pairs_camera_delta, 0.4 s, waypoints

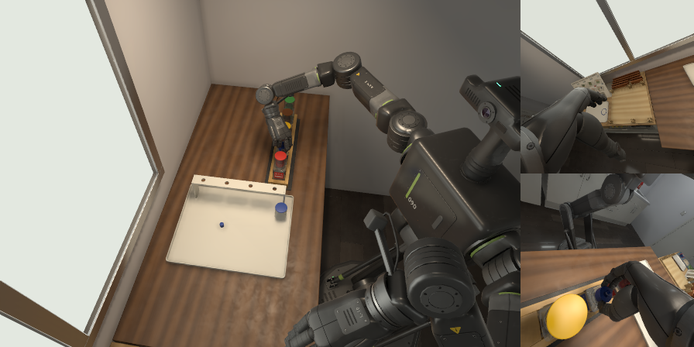R 88 -111 1394, 0 61 79, 52 68 -52, 24, tips 14 26 124, 24 66 125, 6 65 125, -10 40 58, -21 40 53. L 104 254 555, 1 62 79, 96 -22 17, 96, tips 15 12 123, 21 -106 124, 4 -106 125, -13 -107 122, -28 -104 102. Base. Camera 1154, 0 -61 -79

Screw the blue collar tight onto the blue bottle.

R: position x=+0 y=+0 z=+0 rotation rx=-0.2 ry=+29.7 rz=+38.9 grip=-14 thumb thumb_x=+2 thumb_y=+15 thumb_z=-4 index index_x=-2 index_y=-8 index_z=-2 middle middle_x=+0 middle_y=-7 middle_z=-2 ring ring_x=+0 ring_y=+1 ring_z=-1 little little_x=+0 little_y=+0 little_z=+0 | L: position x=+0 y=+0 z=+0 rotation rx=+0.2 ry=-0.2 rz=+0.1 | base forward=+0 left=+0 turn_left=+0.0
